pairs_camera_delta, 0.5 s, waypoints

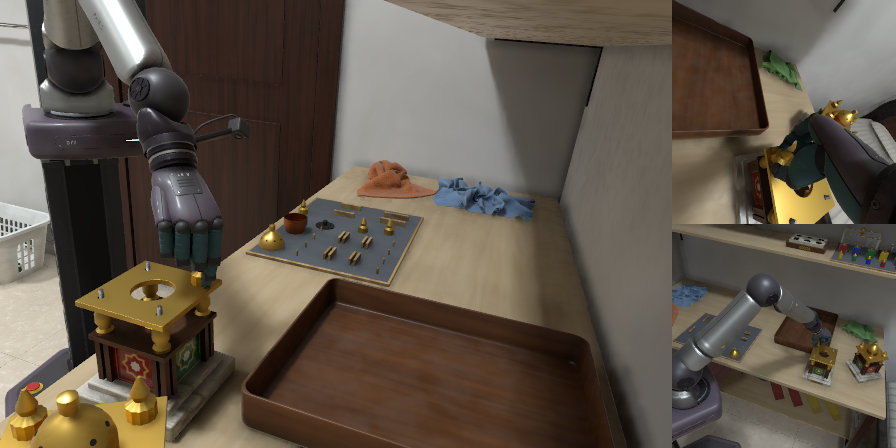R -176 63 629, -8 93 36, 54 35 -77, 11, tips 16 29 124, 16 65 126, 6 45 69, -10 41 62, -21 41 56. Camera 472, 8 -93 -37

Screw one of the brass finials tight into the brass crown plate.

position x=+0 y=+0 z=+0 rotation rx=+0.0 ry=+0.0 rz=+0.1 grip=-3 thumb thumb_x=-17 thumb_y=+3 thumb_z=+0 index index_x=+15 index_y=-3 index_z=+0 middle middle_x=+0 middle_y=+0 middle_z=-1 little little_x=+0 little_y=+0 little_z=+0
